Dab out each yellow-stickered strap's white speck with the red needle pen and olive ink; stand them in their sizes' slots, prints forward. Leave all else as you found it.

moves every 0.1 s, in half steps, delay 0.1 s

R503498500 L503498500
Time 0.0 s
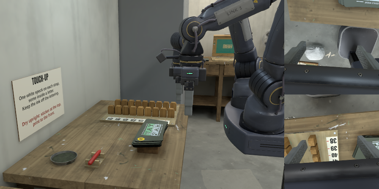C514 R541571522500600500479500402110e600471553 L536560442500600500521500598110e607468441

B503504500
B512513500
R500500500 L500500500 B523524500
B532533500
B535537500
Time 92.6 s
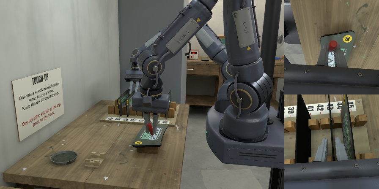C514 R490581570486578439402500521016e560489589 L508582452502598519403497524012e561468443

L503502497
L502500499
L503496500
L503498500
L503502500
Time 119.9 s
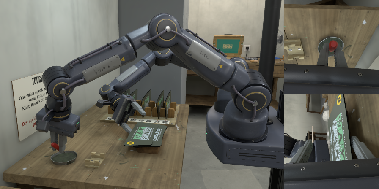C514 R498588483556532423460591509084e525529560 L437589434484594530405478521012e515503442

R503498500498500501460
R503498500498500501460
R504498502500500500460
hold
R501498502500500500460
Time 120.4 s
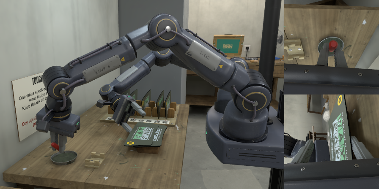C514 R498587483556531423460591508073e525529560 L437589434484594530405478521012e515503442

R501498502500500500460
R501500502500500500460
R503500500500500500460
R504498502500500500464
hold
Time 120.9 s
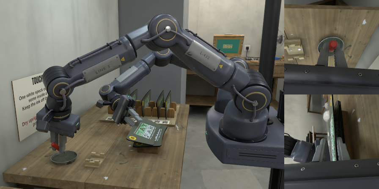C514 R498588483556531423461592508014e525529560 L437589434484594530405478521012e515503442

R501498502
hold
R500498503500500503500
R500482510502500509500
R497460518501500514500
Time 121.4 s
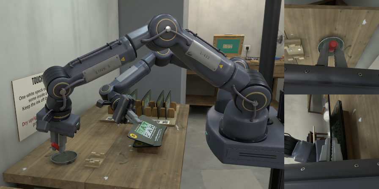C514 R498587483556531423460591508002e525529560 L437589434485594530405478521012e515503442

R496434527504500520500
R494418534506500523500
R490414545506500526500
R488420554506498529500e537438532
R484432568507498530500
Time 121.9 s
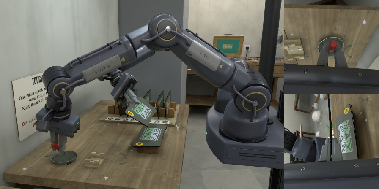C514 R495566494546548425439578513002e534508568 L437589434485594530405478521012e515503442

R480444579507500530500
R479460588507500530500
R478470593507500530500 L503494503
R475478599506500532500 L510480515497500500500
R475480601506500532500 L521464532496500498500
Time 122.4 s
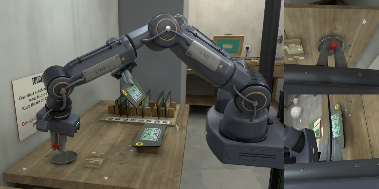C514 R489556515531563429421559517002e543498575 L438588434485594530405478521012e515503442

R476482600507500530500 L533450553492500496500
R477482597507500530500 L543450568488500495500
R475480599507500530500 L549456581486498493500e542452566
R474480597509500529500 L552468584488498492500e539460566
R472480598507500530500 L554472587489500493500e542464564
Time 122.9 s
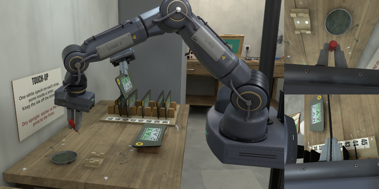C514 R481551542511573433408532520002e552494585 L448577452488597521404484522012e524490454

R475482599507500530500 L554474587489500493500
R475490596507500530500 L554474587488498492500
R476504587507500528500 L554474587488498492500
R482530569505500522500 L556474589489500493500
R489552546503500513500 L555474585488500495500
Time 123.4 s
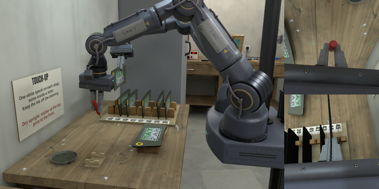C514 R474550568490578438402505521002e557494592 L462570476495599510403493522012e537481470

R493566526502500506500 L553476583489498493500
R499568514 L548478577489498493500
R501556504501500502500 L537482557493500495500
R501542502e494520515 L526488541495500497500
R500520500e496514511 L514492520
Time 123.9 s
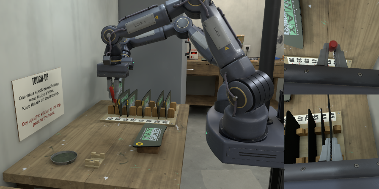C514 R473567574487578439402500521002e555500598 L475564496500600500402500521012e548479483

hold
hold
R503498497
hold
hold
R502498496 L502500496
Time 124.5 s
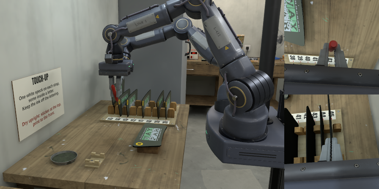C514 R472568574487578439402500521002e555501598 L475564497500600500402500521012e548479484

hold
R502498496 L502500496
hold
hold
R503512497 L510506481503500500500
R503526497498502501500 L521514462506502501500
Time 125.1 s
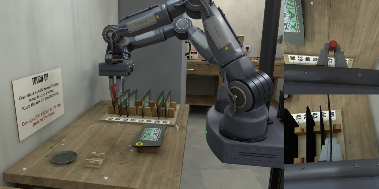C514 R472568574487578439402500521002e555500598 L475564497500600500402500521012e548479484

R503538497 L531522443510502500500
R502540499 L539526431512502498500
R503540497 L544530422513502500500
R503530497 L546532420513502500500
R502520499 L543530423512502498500e507488445
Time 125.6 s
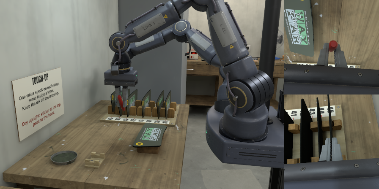C514 R472578573486577438402499522002e554504600 L483571482500600509403498523012e551473471

R502516499 L543530423512502498500e502492446
L536530437510502500500
L529530447
L521526462502500499500
L517522473
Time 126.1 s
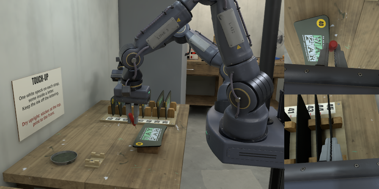C514 R472581573486578439402500522002e553505600 L493579464501598519403497524012e552470457

L510512487
hold
hold
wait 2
R503500500500500500514 L503500503
L505504506
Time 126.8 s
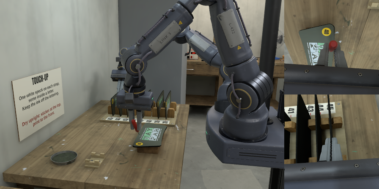C514 R472581573486578439402500522002e553505600 L495582460502598519403497524012e551471456

L504504505
L503504503501500502500
L503504500
L502504499
L502500499
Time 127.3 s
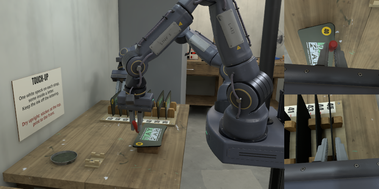C514 R473581574486578439402500522016e553505600 L496584461501598519403496524012e551471456

L502496499
L501498502
L501502502
L500500500
L502496499
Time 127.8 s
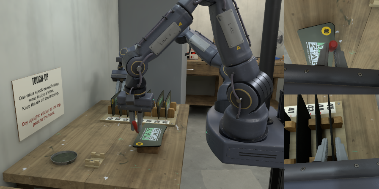C514 R473581574486578439402500522016e553505600 L496584461501598519403497524012e551471456

L502498499
L502502499
L500500500
hold
L502500499
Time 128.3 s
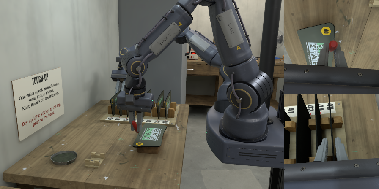C514 R472581574486578439402500522016e553505600 L495584461501598519403497524012e550471456

hold
L502498496
hold
hold
L503500500
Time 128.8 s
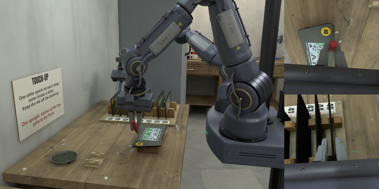C514 R472581574486578439402500522016e553505600 L495584461501598519403497524012e550471456

L503498500
L503494497
L502490496
L501490494
hold
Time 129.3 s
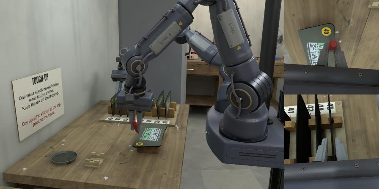C514 R472581574486578439402500522016e553505600 L495583461501598519403497524012e551471455

hold
hold
R501474494 L484484490501500502500
R501450486500500500540 L462470479503500503500
R507430471504500499540 L436474467505500506500
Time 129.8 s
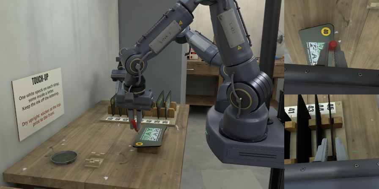C514 R472580573486578439402500522016e553505600 L494581460501598519403496524012e551471455

R513430453509500498540 L416486461505500509500
R525452430515500496540 L403496455506498511500
R538480414519500495540 L402502454507498512500
R544496406522498495540 L401506452507498512500
R544502406523498496540 L401506452506498511500
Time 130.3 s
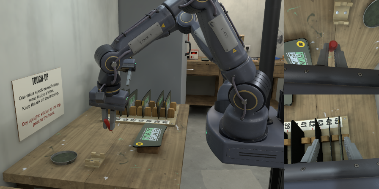C514 R478566556489585449402500522056e560488587 L468578448493597525404487523012e535480451

R543504407523500496540 L402510454506498511500
R541506409522500495540 L407518457506500511500
R543508407522500495529 L417532462505500509500
R543512407522500495500 L430544469
R541516409520500496500e490490441 L452540480
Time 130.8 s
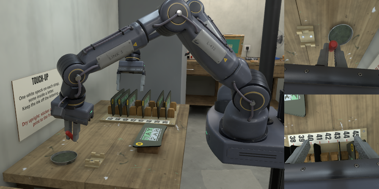C514 R488568533492594466402500521096e562480574 L445583437486594530405479522012e520494445

R540522410520500496500 L470532489
R540526410517500496500 L488518495
R537528410517500496500
R538532408517500496500
R535534411516498497500 L503496503
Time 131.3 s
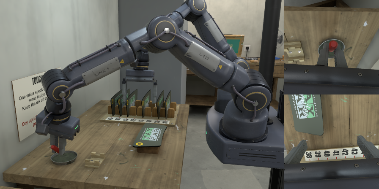C514 R499574508496599484402500521110e558479556 L437590433485594530405478521012e514504442

R534534412516498497500
R532534416514500499500
R527536429512500498500
R520538442506500498500 L501498502501500502500
R509536461502500499500 L501498502
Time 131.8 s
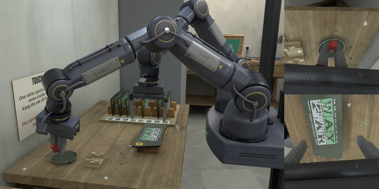C514 R507584485499600499402499520110e555484532 L437590434485594530405478521012e514504443

R504530473500500500500
R503516487
hold
R501500502
hold
hold
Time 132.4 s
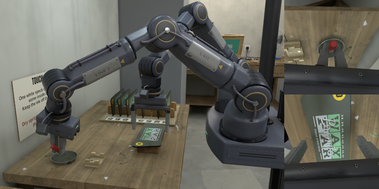C514 R508591478499600500402499520110e553488526 L437590434484594530405477521012e514504442

hold
R503498503 L503496503
L504496505
R501498504
hold
R501498502
hold
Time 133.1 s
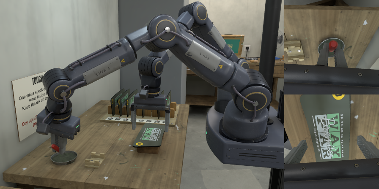C514 R508591478499600500402499520110e553488526 L437590434484594530405477521012e514504443

R504504502
R503514503
R503520503e489512499
R503516503e489510499
R501508502e493506498 L501498502
R500502503e496504498 L503502500
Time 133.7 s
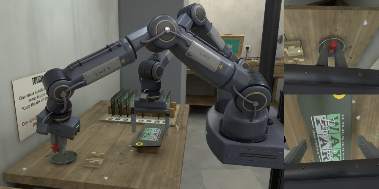C514 R508595479499600500402500521110e551489526 L437590434484594530405477521012e514504443

R495500504e494506499 L503506500
R488498505e491508502 L503506503
R483498504e488510502 L503504503
R479500507e486512501 L501502502
R478500508e486514501 L503502500
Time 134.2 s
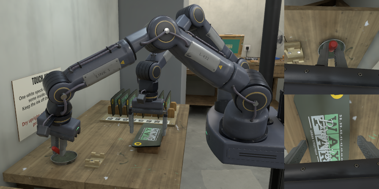C514 R505595479499600500402499520110e550491526 L437592434484594530405477521012e514504443

R475498508e486514501 L503502500
R481496505e490512500
R490494503e494506499 L501500502
R491492502501500502474e496506501
R484490506e491508502
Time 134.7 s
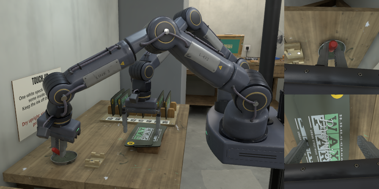C514 R499594480499600500402499520110e547493527 L437592434484594531405477521012e514505442

R484494506 L501500502497498500500
hold
R500498503
hold
hold
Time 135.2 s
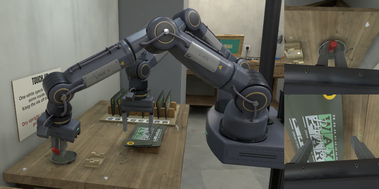C514 R496594481499600501402499520084e546494527 L437592434485594530405478521012e514505443

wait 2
R502498499491504489500 L503494500
R502498499483508480500 L503488500
R501498502478510477500 L501482502
R503496497478512477500 L503480503
R502496499477512475500 L503482503
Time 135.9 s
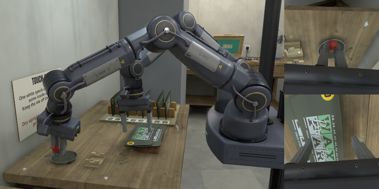C514 R496593481513598488405516526084e540498534 L437590434484594530405478521012e514503443

R503496500475510474500
R503494503477510472500 L501496502
R503494503478510474500
R501494502477512475500
R503494503477512475500
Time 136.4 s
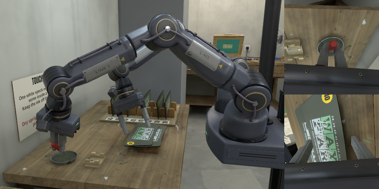C514 R496592481532589467414542529084e534506543 L437589434484594530405478521012e515503443

R504492505477510475500
R504492505477510475500
R504492505477510475500
R505494506477512472500
R505492506478512474500
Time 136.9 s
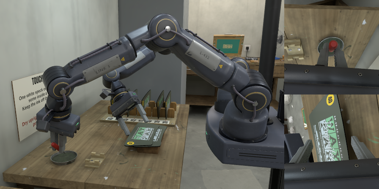C514 R497591481548567444432569524084e528518554 L437589434484594530405478521012e515503443

R506492508477510475500
R506492508477510475500
R506492508477512475500
R506492508481510477500
R506492508485506482500
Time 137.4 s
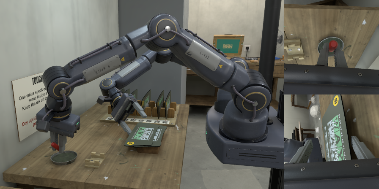C514 R497589483554544428451586515084e526526561 L437589434484594530405478521012e515503443

R505496506488504489500
R504498505492504494500
hold
hold
R503498500500500500460
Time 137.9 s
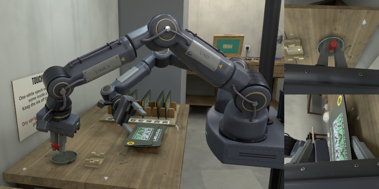C514 R498588484555531422460591508084e525531565 L437589434484594530405478521012e515503443

R503498500500500500460
R503498500500500500460
hold
R503498503500500500460
R503498503500500500460
R501500502500500500460
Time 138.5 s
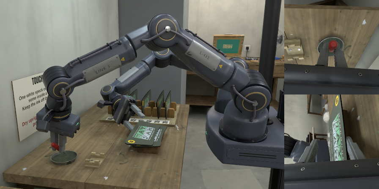C514 R498588484555531422461592509046e525531565 L437589434484594530405478521012e515503443

R503500500500500500460
R503498500500500500460
R501498502501500502470
R501498502
hold
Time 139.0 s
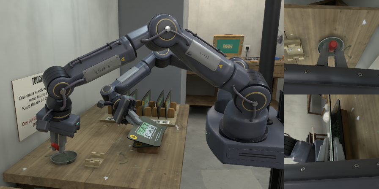C514 R498588484555531422461592509003e525531564 L437589434484594530405478521012e515503443

R503498503
R505480509501500507500e506484513
R506458516501500514500e515458524
R506432526505500522500e526430528 Le497504505
R510416534506498526500
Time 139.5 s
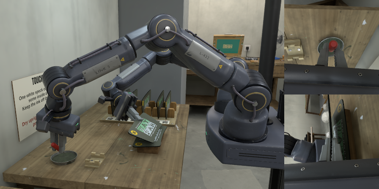C514 R499582486552536423455589510002e528522569 L437589434484594530405478521012e514503443

R513412544506498529500
R515416553507500530500 L503496500
R516430567508500532500
R521444579507498533500 L505494503
R523458590508498535500 L510480515497500500500
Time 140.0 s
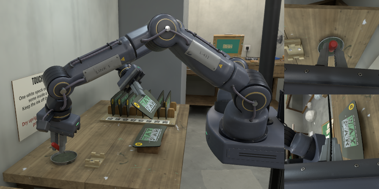C514 R501562498541553426434573515002e541502577 L437589434484594530405478521012e514503443

R525470593508498535500 L518464532496500498500
R525474599508500535500e582454546 L532452551492500496500
R525478599508500532500e583460540 L543450568489500493500
R524480597508498532500e582462530 L549456581488498495500
R522478596508498535500 L552468584488498495500
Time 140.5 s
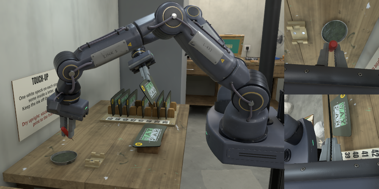C514 R507554524521569430414546520002e565486589 L444579445487596525404481522012e521493452

R524476597508500535500 L556474586488500492500
R525478599508500535500 L556476589488500492500
R525484599510500534500 L556474589488498492500e544476565
R523496593508500532500 L556474589489498493500e545482564
R517524571506500523500 L553476586489500493500
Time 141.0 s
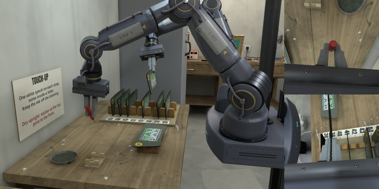C514 R513548551497577436403514522002e589476592 L458572469493599513403490522012e534483468

R512550549504498515500 L553478586489500493500
R507566528502498509500 L552478584489500493500
R506570513501500504500 L549478578489498493500
R504558505 L537482557491498495500
R503542503 L526488538495500497500
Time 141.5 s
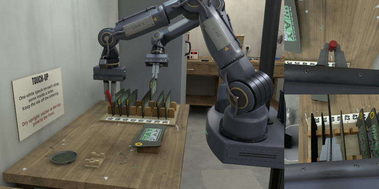C514 R516563564487577438402500521002e591478596 L473565494499600502402499521012e547480484

R501520502 L512494518
hold
hold
hold
hold
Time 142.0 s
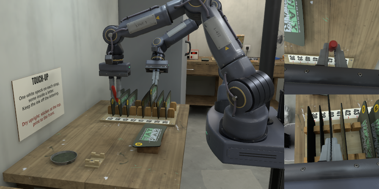C514 R516568564487578438402500521002e590479597 L475564498500600500402500522012e548480485

R502498496
R501498494 L501500494
hold
hold
hold
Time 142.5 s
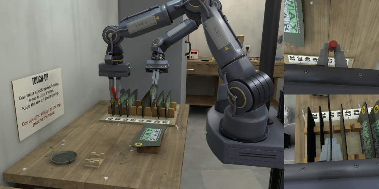C514 R516568564487578438402500521002e590479597 L475565497500600500402500522012e548480485

R503512497 L513504479503500500500
R503528497 L525512458504500499500
R502538499 L537518438507502499500
R500542500 L544522425508502501500
R503538497 L549524418510502500500
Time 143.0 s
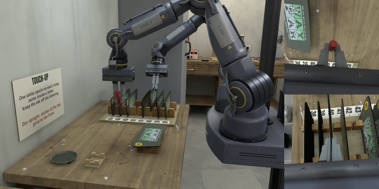C514 R516574564487578438402500521002e588481598 L481568487500600504403499522012e551476479

R503530497 L551526414510502500500
R502522499 L551526414510502500500e513480440
R502514499e495510512 L549524418510500500500
R503508500 L550524417509500498500
L549524421509502498500
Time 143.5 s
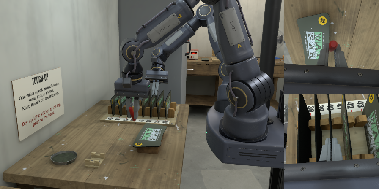C514 R516581564487578439402500521002e584485602 L495576462501599515403497523012e556469458

L539524434507502499500
L532524448504502499500
L524522460
L517520470
L510510484
